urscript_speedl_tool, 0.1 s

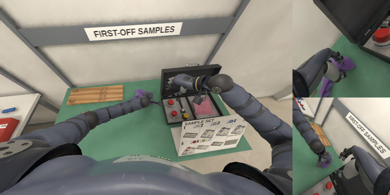R 145 436 327, -19 97 18, -70 -26 66, 39, tips 15 20 124, 24 74 125, 6 74 125, -10 40 66, -21 39 60. L 27 715 428, 2 99 11, -21 11 -97, 32, tips 16 -23 124, 25 -67 126, 5 -72 126, -10 -40 64, -22 -40 57. Base. Head 6 57. Camera 1638, 0 84 54, 100 0 0

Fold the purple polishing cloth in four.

speedl(in_tool([0.000, 0.000, 0.000, 0.00, 0.00, 0.00]), a=5) # right
rq_move(151) # right
set_thumb([0.000, 0.000, 0.000]) # right
set_index([0.000, 0.000, 0.000]) # right
set_middle([0.000, 0.000, 0.000]) # right
set_ring([0.000, 0.000, 0.000]) # right
set_little([0.000, 0.000, 0.000]) # right
speedl(in_tool([0.024, -0.017, 0.034, -0.12, 0.01, -0.14]), a=5) # left
rq_move(151) # left
set_thumb([0.000, 0.000, 0.000]) # left
set_index([0.000, 0.000, 0.000]) # left
set_middle([0.000, 0.000, 0.000]) # left
set_ring([0.001, -0.005, 0.009]) # left
set_little([0.002, 0.002, 0.010]) # left
set_base([0.000, 0.000, 0.00])
set_head([0.00, 0.00])
